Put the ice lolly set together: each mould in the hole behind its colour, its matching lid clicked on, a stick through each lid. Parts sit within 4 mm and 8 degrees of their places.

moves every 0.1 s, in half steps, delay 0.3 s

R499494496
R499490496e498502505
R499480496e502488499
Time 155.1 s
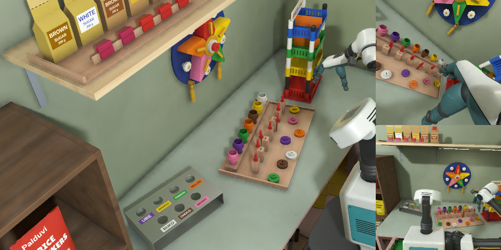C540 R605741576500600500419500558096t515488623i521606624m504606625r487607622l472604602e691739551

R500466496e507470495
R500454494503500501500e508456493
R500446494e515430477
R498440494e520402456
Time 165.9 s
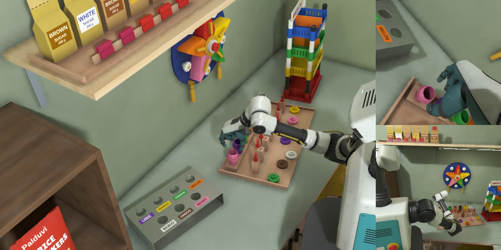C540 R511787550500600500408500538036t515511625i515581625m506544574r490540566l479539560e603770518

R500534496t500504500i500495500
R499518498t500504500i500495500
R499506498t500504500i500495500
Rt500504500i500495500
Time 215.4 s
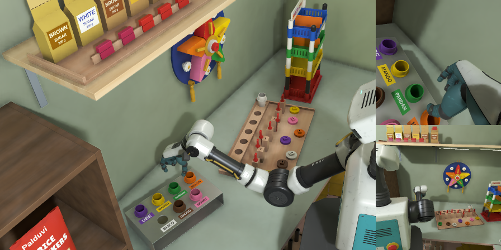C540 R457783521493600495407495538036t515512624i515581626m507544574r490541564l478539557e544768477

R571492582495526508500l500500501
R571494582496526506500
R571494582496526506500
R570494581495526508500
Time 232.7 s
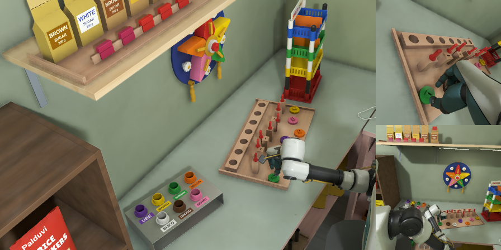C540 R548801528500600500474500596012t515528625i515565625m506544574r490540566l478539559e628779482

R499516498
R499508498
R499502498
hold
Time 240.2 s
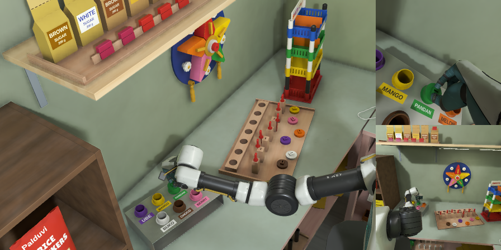C540 R453789510497600501437497578002t515535624i516559625m507545563r489542556l478542551e541752457

hold
hold
hold
R499502498t501510497i501493498
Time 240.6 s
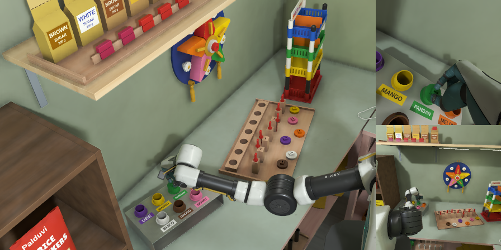C540 R453788510497600500437498578003t515533624i516557625m507545563r489542556l478542551e541752457

R499500498t500503499i500498499
R499498498t500499500i500501500
R499492498t500497500i500503500
R500472496t500496500i499505500
R506452498
R531448514500492500500m500500501r500500501l500500501
R559462532500486500500i500502500m500498504r500500503l501498503
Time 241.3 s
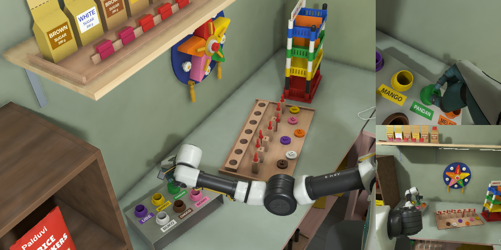C540 R453788510497600501437498578006t515531624i516559625m507545563r489542556l478542551e541752457

R575480542499482498500i500502500m500499504r500499503l500499503
R579494545501480497500m500499507r500498507l501498505
R577504546502480499500r500499505l500500503
R575514542500482500500i500501500m500501504l500500503
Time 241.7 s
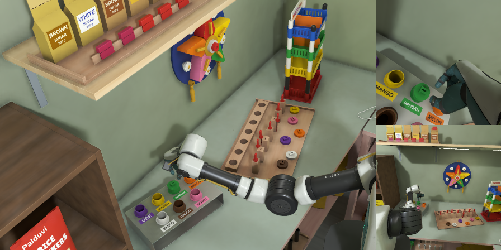C540 R459780514497600501434498575010t515529624i515563625m507544564r490542557l478541552e544755459

R565526538499484498500m500500502r500500502l500500502
R553536529499484498500m499500502r500500502
R532526516500490500500m499500502
Rm500500502r500500501l501500501
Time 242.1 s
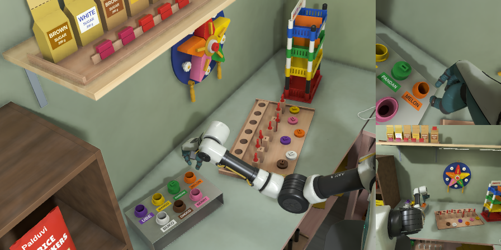C540 R475781524497600501424497565011t515528624i515565625m507543571r490541563l478540557e556765468

hold
hold
Rl500499501
B500499499
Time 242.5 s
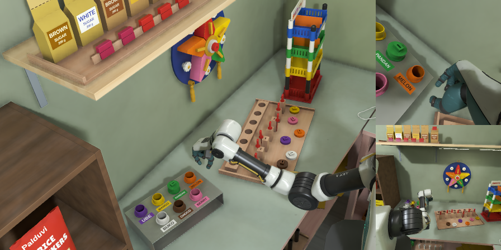C540 R482787528498600501419498559011t515528624i515566625m506543573r490541565l478540559e564770473

B500495489
B500489472
B499482455
B499478446
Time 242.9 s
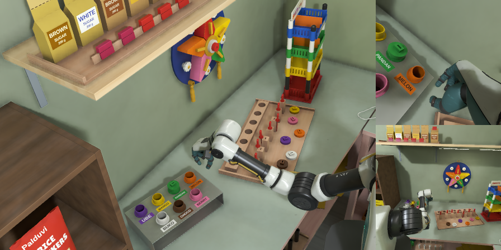C540 R482787528498600501419498559011t515528624i515566625m507543574r490540566l478539560e564769473

B499478448
B500483459
B500490477
hold
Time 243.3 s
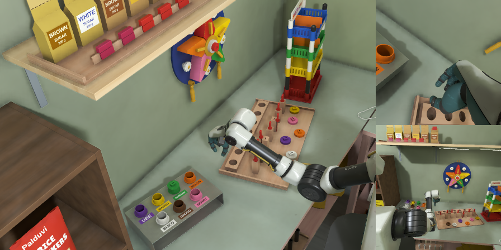C540 R501787547498600501427498568011t515528624i515566625m507543574r490540566l478539560e576769483

hold
hold
hold
hold
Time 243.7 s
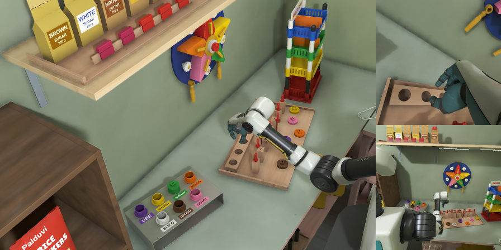C540 R516787560498600501432498574011t515528624i515566625m507543574r490540566l478539560e585770488

hold
hold
hold
hold
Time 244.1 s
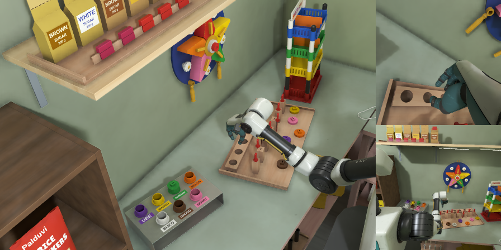C540 R515787559498600501432498573011t515528624i515566625m507543574r490540566l478539560e585769489

hold
R529472510500490500500
R558452523500478500500
R583456533500472500500
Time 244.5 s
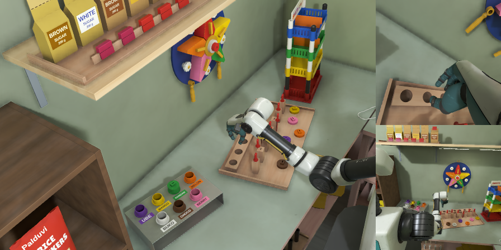C540 R515787559498600501432498573011t515528624i515566625m507543574r490540566l478539560e585769489

R592478536499472498500
R597492539499470498500
R597498539500470500500
R595504537500472500500
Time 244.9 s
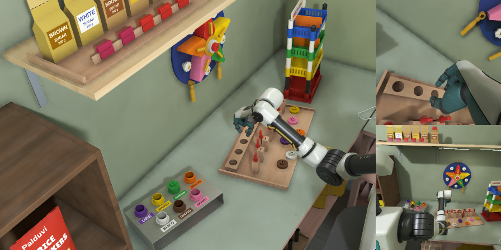C540 R526780563498600501423498564011t515528624i515566625m507543574r490540566l478539560e595769497

R596510539500472500500
R596516539500472500500
R595520537500472500500
R592526536497472499500
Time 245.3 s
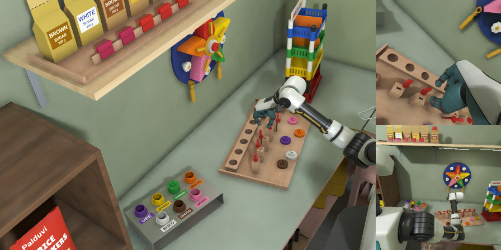C540 R546781572499600501411499546011t515528624i515566625m507543574r490540566l478539560e621763510

R590532537498472501500
R583540533500472500500
R573546530500474500500
R553552521500476500500
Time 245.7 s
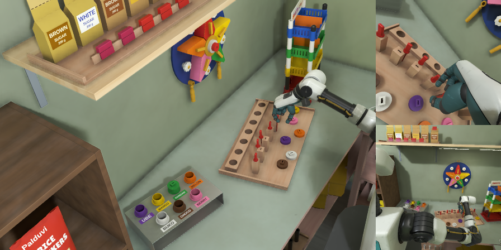C540 R567786581500600500404500527011t515528624i515566625m507543574r490540566l478539560e641752516

R534552511499480498500
R515532501499488498500
hold
R501496497
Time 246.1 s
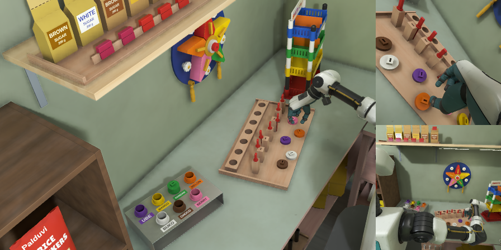C540 R582796588499600500400499508011t515528624i515566625m507543574r490540566l478539560e643747518

R501496497502500499500
hold
R500498496
R500508496500492500500
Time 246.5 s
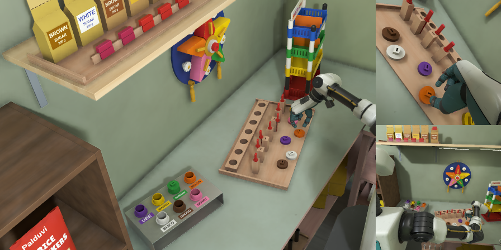C540 R584801589500600500400500503011t515528624i515566625m507543574r490540566l478539560e640749518

R501520497502486499500
R500524496
R500520496500496500500
R500514496
